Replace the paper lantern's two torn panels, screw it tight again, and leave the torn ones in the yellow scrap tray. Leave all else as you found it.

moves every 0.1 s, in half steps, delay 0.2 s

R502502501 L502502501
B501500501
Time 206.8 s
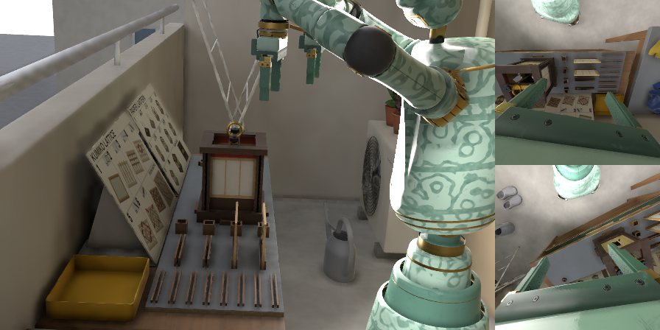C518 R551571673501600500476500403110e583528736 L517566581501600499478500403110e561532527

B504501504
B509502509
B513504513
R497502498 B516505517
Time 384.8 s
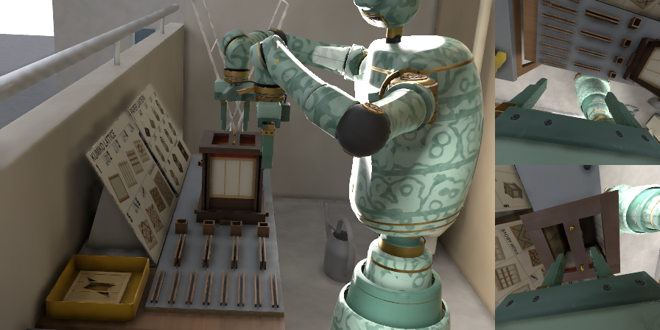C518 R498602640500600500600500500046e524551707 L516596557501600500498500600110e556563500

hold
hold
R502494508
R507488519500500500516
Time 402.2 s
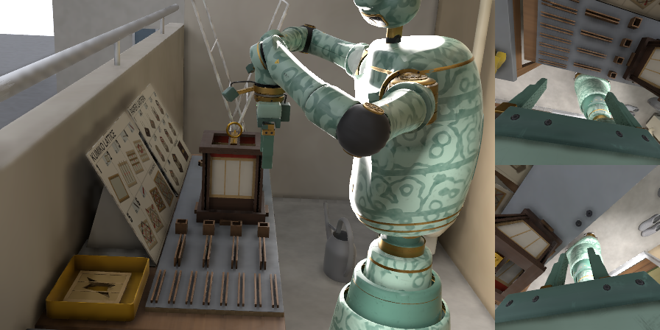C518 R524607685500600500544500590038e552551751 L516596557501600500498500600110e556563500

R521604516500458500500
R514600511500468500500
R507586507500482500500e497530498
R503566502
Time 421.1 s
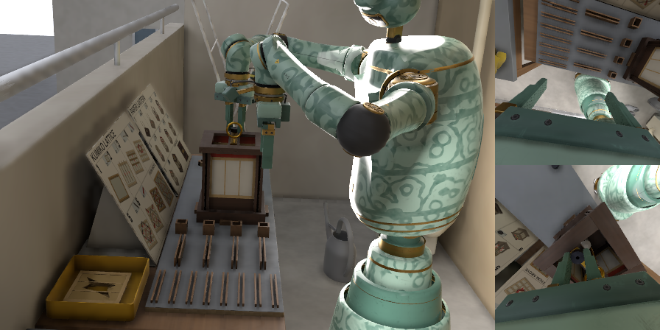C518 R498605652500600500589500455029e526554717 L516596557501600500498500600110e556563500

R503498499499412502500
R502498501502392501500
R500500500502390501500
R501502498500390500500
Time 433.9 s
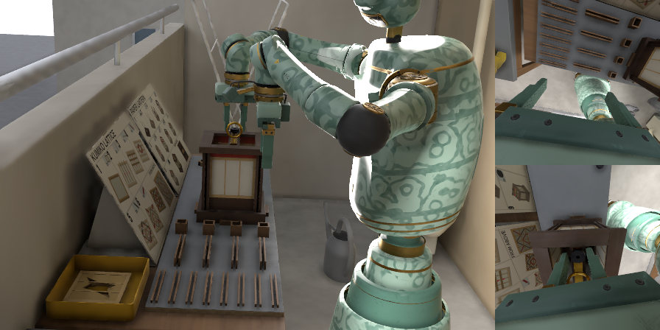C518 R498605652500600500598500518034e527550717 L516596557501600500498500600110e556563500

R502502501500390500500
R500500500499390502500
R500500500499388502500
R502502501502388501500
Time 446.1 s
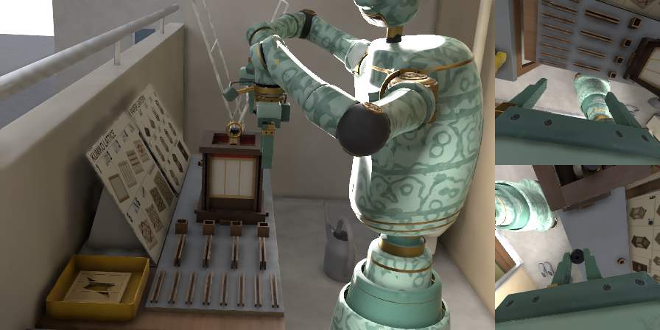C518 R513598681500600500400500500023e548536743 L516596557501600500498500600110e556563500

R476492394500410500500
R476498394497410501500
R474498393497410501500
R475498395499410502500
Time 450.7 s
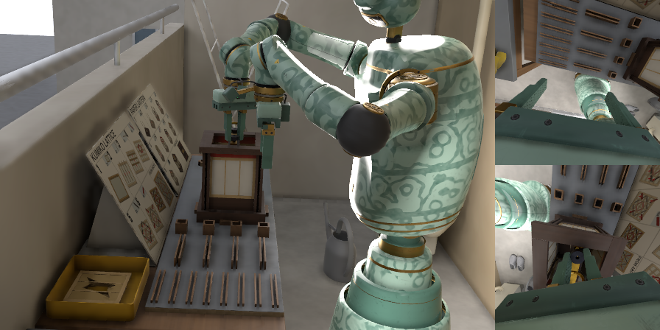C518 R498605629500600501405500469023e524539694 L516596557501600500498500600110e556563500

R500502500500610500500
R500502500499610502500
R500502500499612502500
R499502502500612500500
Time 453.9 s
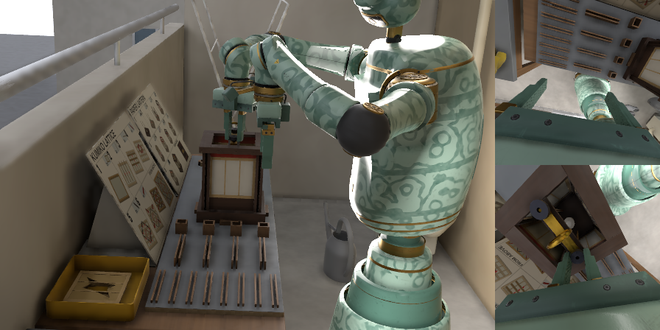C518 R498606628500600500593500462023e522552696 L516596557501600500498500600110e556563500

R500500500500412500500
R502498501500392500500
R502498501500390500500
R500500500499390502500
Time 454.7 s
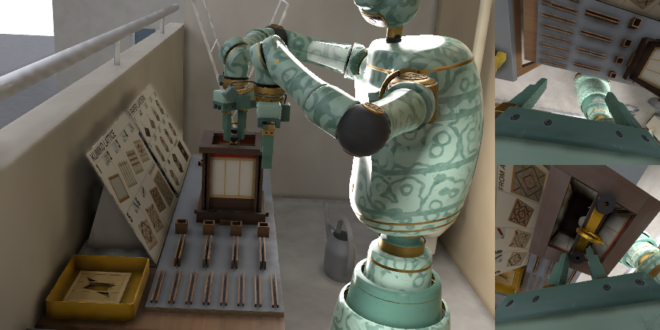C518 R498605629500600500571500570033e523546696 L516596557501600500498500600110e556563500

R500500500499390502500
R500502500499390502500
R500502500500388500500
R503502499502388501500
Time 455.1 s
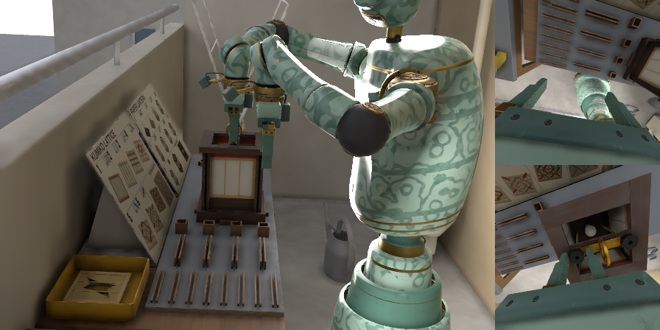C518 R498605629500600500496500600033e523543696 L516596557501600500498500600110e556563500

R502502501502390501500
R500500500500390500500
R500500500500390500500
R502502501500388500500
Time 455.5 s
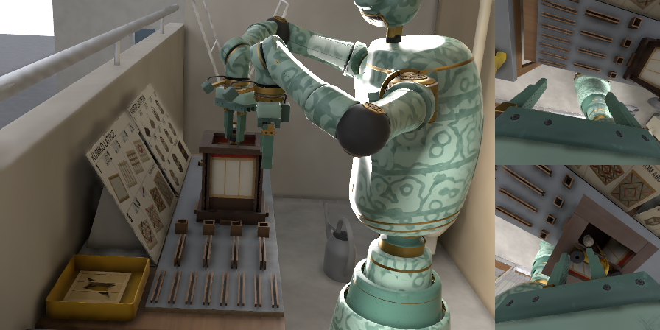C518 R498605629500600501423499564033e524541695 L516596557501600500498500600110e556563500

R503502499500388500500
R500502500500390500500
R500502500500390500500
R500502500500388500500
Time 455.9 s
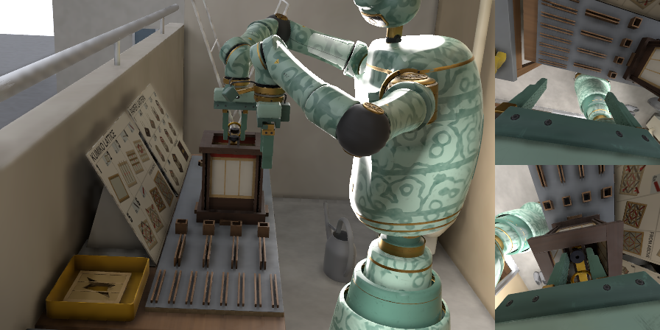C518 R498605629500600500401500486033e524539695 L516596557501600500498500600110e556563500

R503500499502388501500
R503500499502390501500
R502502501500390500500
R500502500500390500500
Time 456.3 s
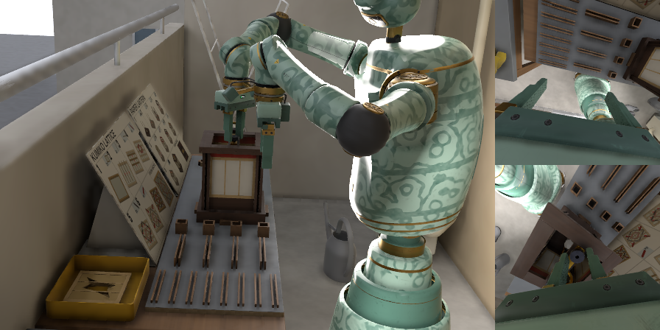C518 R498605629500600500444500417033e525537694 L516596557501600500498500600110e556563500

R500502500500396500488
R502502501500434500500
R502500501500480500500
R502500501500540500500
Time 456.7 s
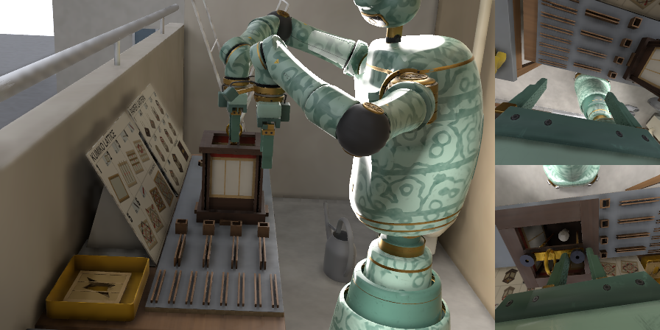C518 R498605629500600500521500402025e525536694 L516596557501600500498500600110e556563500

R500500500500588500496
R500502500500610500500
R502502501500612500500
R502502501500610500500
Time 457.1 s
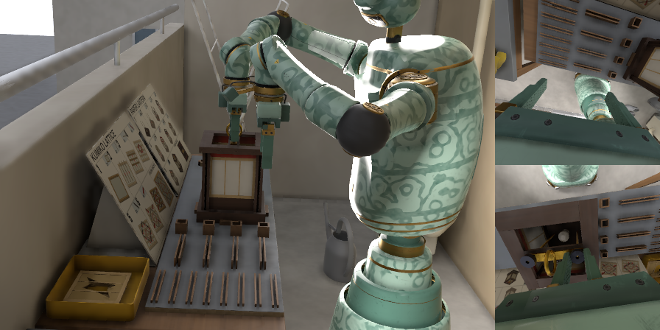C518 R498605629500600500500500400024e525537694 L516596557501600500498500600110e556563500

R502502501498610499500
R502502501498612499500
R502502501500612500500e496512500
R500502500500610500500
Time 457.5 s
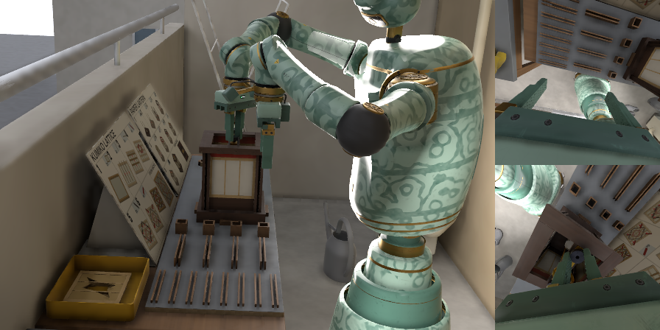C518 R498605629500600500426500433024e525538694 L516596557501600500498500600110e556563500

R500502500500610500500
R500502500500612500500
R500502500499610502500
R500502500499610502500
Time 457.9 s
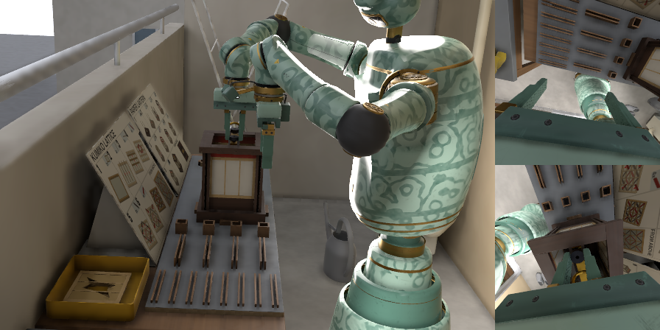C518 R498605629500600500401500510024e524540694 L516596557501600500498500600110e556563500

R500502500500612500500
R500502500500612500500
R500502500500610500500
R500502500500612500500
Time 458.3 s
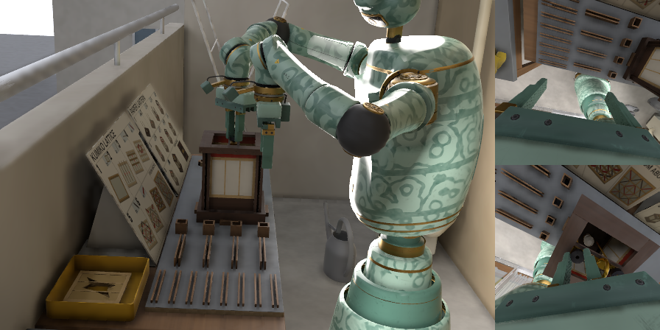C518 R498605629500600500441500581024e524541695 L516596557501600500498500600110e556563500

R500502500499612502500
R499502502499610502500
R499502502498610499500
R499502502498612499500
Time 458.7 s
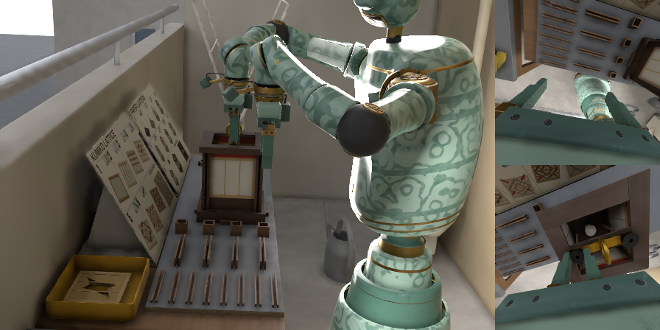C518 R498605629500600500520500598024e523544695 L516596557501600500498500600110e556563500

R499502502500612500500
R499502502500612500500
R499502502500612500500e496522502
R501502503500610500500
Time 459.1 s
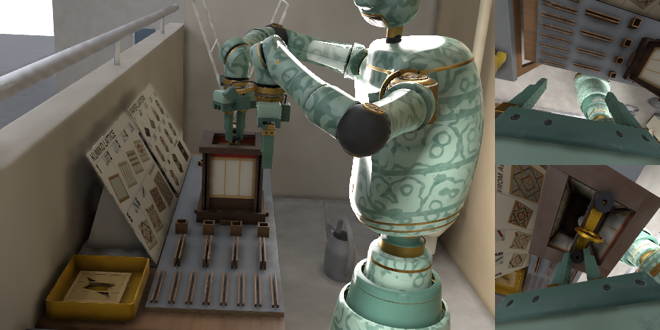C518 R498605628500600500586500551024e523546696 L516596557501600500498500600110e556563500

R501502503500602500500
R501502503500564500500
R501502503500524500500
hold
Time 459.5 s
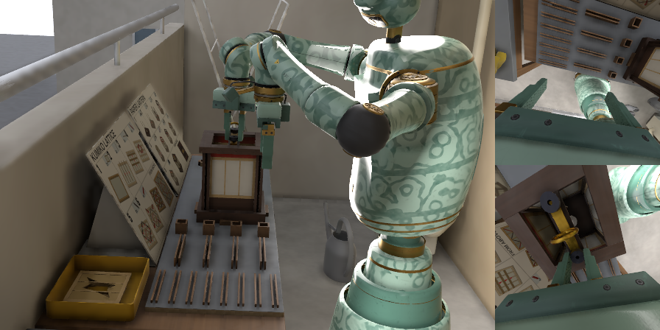C518 R498605628500600500596500473024e522551696 L516596557501600500498500600110e556563500

hold
R502502501500500500500
hold
hold
hold
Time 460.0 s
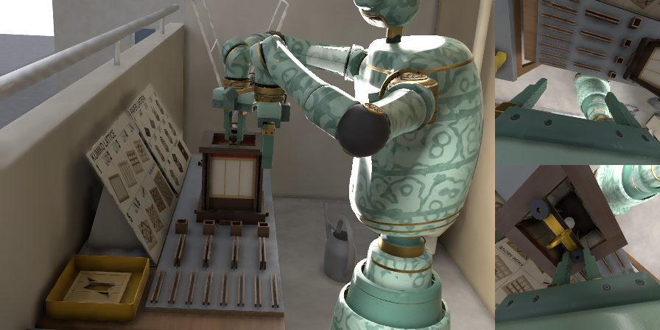C518 R498605628500600500592500462024e522551696 L516596557501600500498500600110e556563500

R501502503500500500510
R501502503500494500500
R501502503500454500500
R502500501500412500500
R501500498500392500500
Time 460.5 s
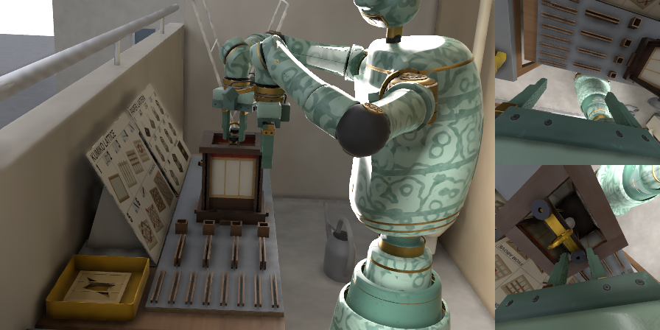C518 R498606629500600500594500467034e522551697 L516596557501600500498500600110e556563500

R501498498500390500500
R502500501500388500500
R502500501502388501500
R502502501502390501500
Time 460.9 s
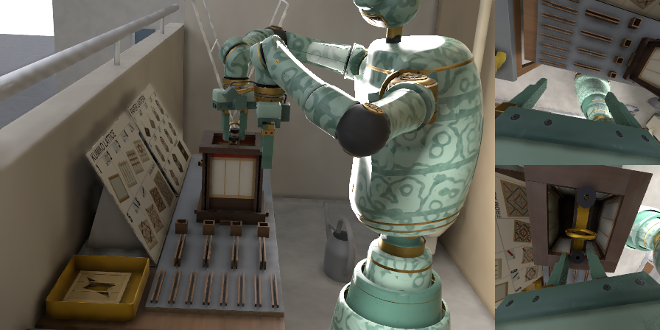C518 R498605629500600500590500544034e522548696 L516596557501600500498500600110e556563500

R501502498500390500500
R500502500500388500500
R500502500499388502500
R502500501500388500500
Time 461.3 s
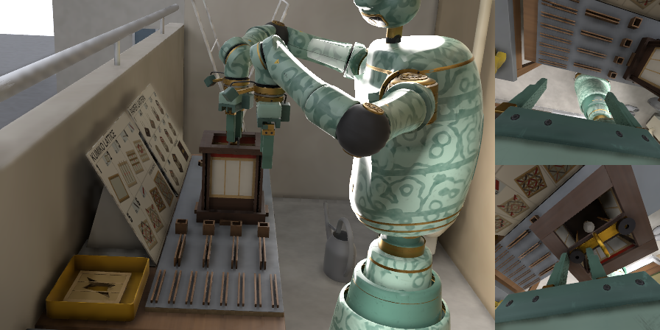C518 R498605629500600500527499596034e523544695 L516596557501600500498500600110e556563500

R502500501500390500500
R502502501500390500500
R500502500500390500500
R501500498500388500500
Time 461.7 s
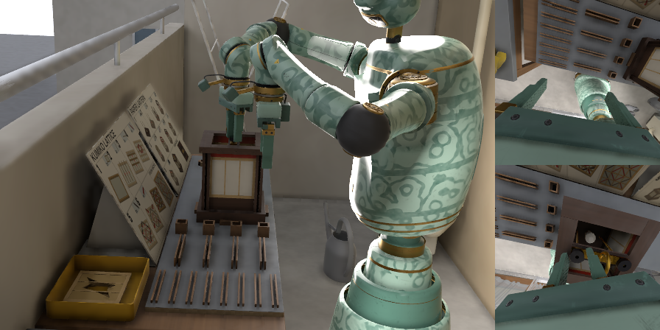C518 R498605629500600500447500585034e524542695 L516596557501600500498500600110e556563500

R502502501500388500500
R502502501500388500500
R500500500499390502500
R500500500500390500500
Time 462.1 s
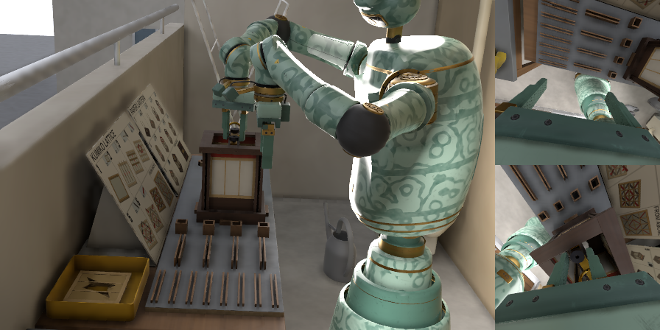C518 R498605629500600500401500517034e524540695 L516596557501600500498500600110e556563500

R502502501500388500500
R501502498500388500500
R500502500502390501500
R502502501502390501500
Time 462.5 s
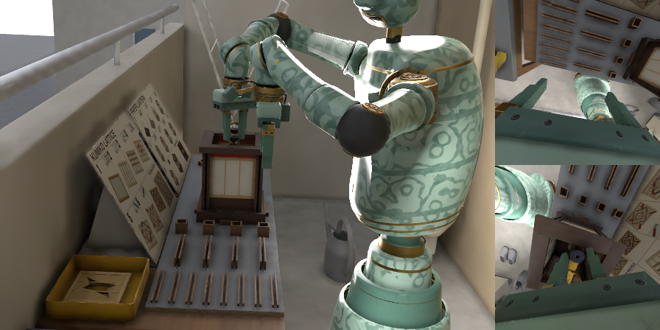C518 R498605629500600500421500438034e525538694 L516596557501600500498500600110e556563500

R503502499500388500500
R500500500500388500500
R500500500500398500488
R502502501500434500500
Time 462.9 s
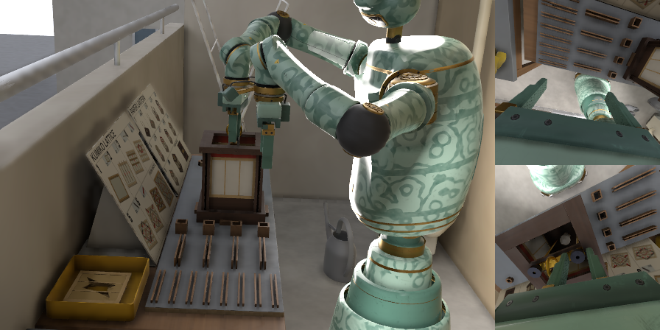C518 R498605629500600500493500400034e525537694 L516596557501600500498500600110e556563500

R502502501500482500500
R502502501500540500500
R502502501500588500496
R502502501500608500500
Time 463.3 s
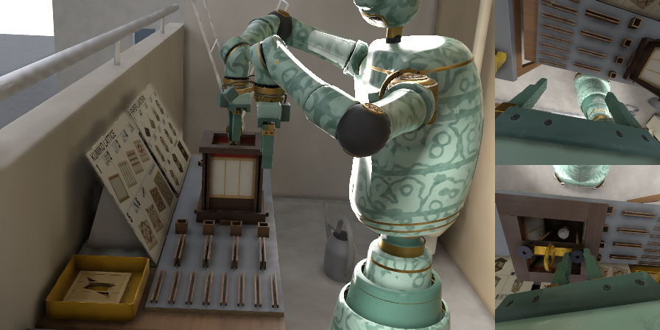C518 R498605629500600499527500404024e525536694 L516596557501600500498500600110e556563500

R502502501500610500500
R502502501500610500500
R502502501500612500500
R502502501498612499500
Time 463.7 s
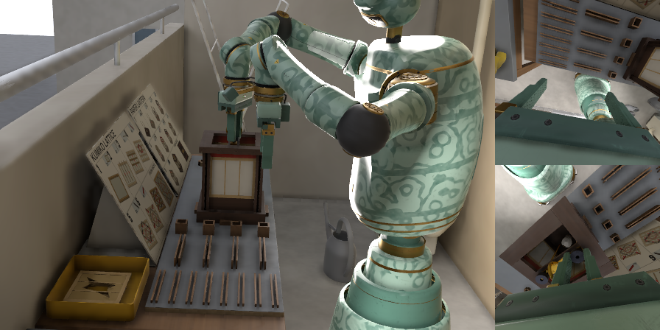C518 R498605629500600500450500413024e525537694 L516596557501600500498500600110e556563500

R502502501498612499500
R502502501500612500500e497514505
R502502501500610500500
R500502500500610500500
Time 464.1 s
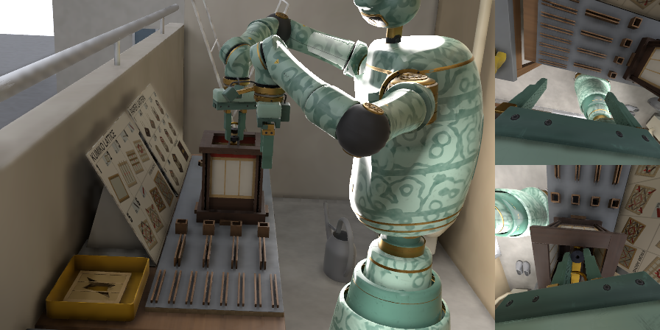C518 R498605629500600500402500479024e525538694 L516596557501600500498500600110e556563500

R500502500500612500500
R502502501500612500500
R502502501500612500500
R502502501500612500500
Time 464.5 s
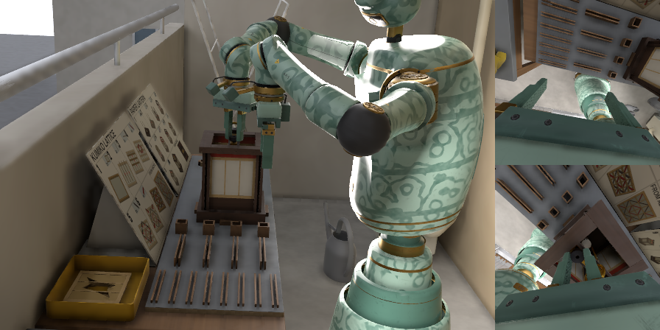C518 R498605629500600500413500549024e524541695 L517596557501600500498500600110e556563500

R502502501498612499500
R500502500497612501500
R499502502500610500500
R501502503500610500500
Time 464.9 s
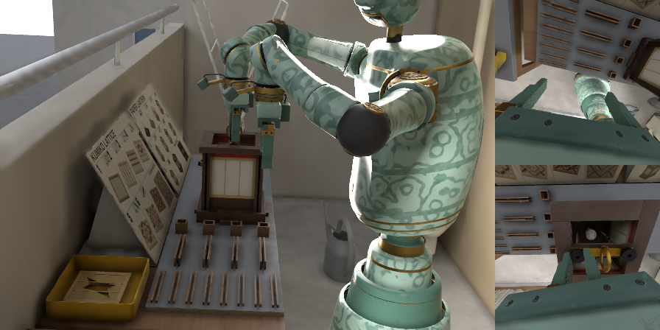C518 R498605629500600500489500599024e523543695 L516596557501600500498500600110e556563500

R501502503500612500500
R501502503500612500500
R502502501500610500500
R502502501500610500500
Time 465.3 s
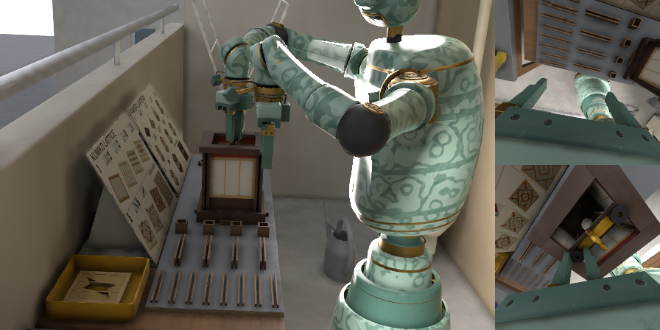C518 R498605629500600500566500575024e523545696 L516596557501600500498500600110e556563500

R501502503498612499500
R501502503498612499500
R501502503500604500500
R501502503500564500500
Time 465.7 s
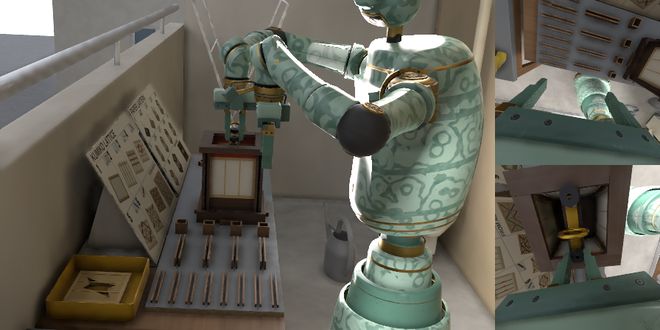C518 R498605629500600500600500501024e522549696 L516596557501600500498500600110e556563500

R501502503500522500500
hold
hold
R502502501500500500500
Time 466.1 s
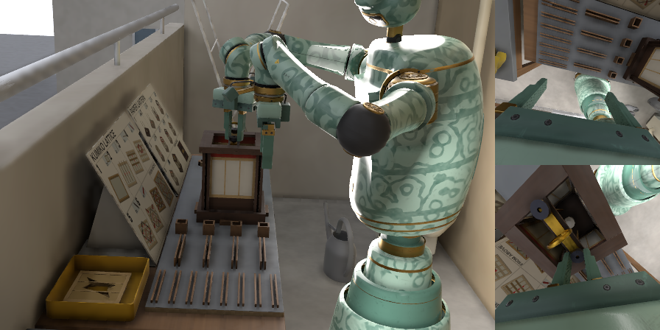C518 R498605629500600500593500463024e522551697 L516596557501600500498500600110e556563500

hold
hold
hold
R502502501500500500500
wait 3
R502502501500500500510
R501502503501494498500
R500502500500456500500
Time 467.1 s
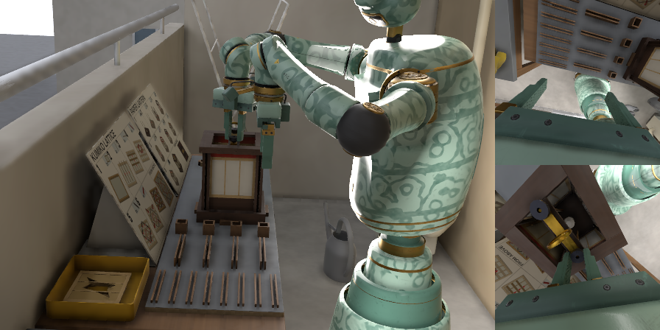C518 R498605629500600500592500462025e522551697 L516596557501600500498500600110e556563500

R500502500500412500500
R502502501502392501500
R500500500502390501500
R503500499500388500500
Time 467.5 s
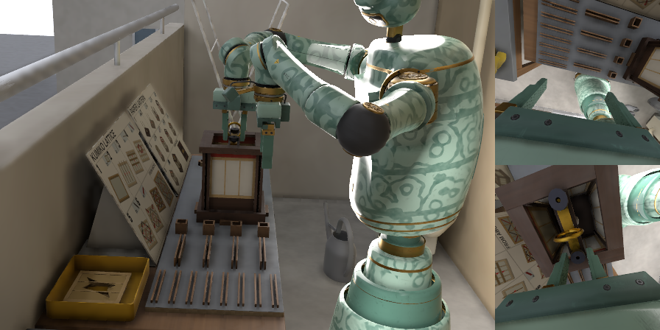C518 R498606629500600500600500504034e522549696 L516596557501600500498500600110e556563500

R503500499500388500500
R500502500500388500500
R500502500500390500500
R500500500500390500500
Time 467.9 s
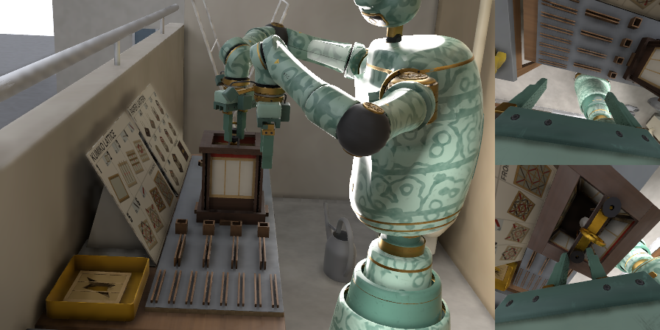C518 R498605629500600500571500570034e523545696 L516596557501600500498500600110e556563500

R502502501499388502500
R502502501499388502500
R502500501500390500500
R500502500502390501500
